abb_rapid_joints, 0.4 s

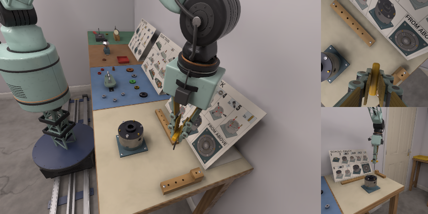R joints 110 55 67 4 61 84, -280 -918 1040, 7 2 -100, -27 -96 -4, 14. Torso joints 220. Base. Camera -640 -920 1419, 77 15 -62, 27 -96 9
MoveAbsJ [109.8,54.8,66.7,3.8,60.8,83.8], vmax, fine, tool0;
g_MoveTo 14.3;
Set_torso [220.4];
Set_base [0.0,0.0,0.0];

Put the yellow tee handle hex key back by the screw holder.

MoveAbsJ [109.9,58.9,58.3,3.8,65.5,66.5], vmax, fine, tool0;
g_MoveTo 10.8;
Set_base [0.1,0.1,0.0];
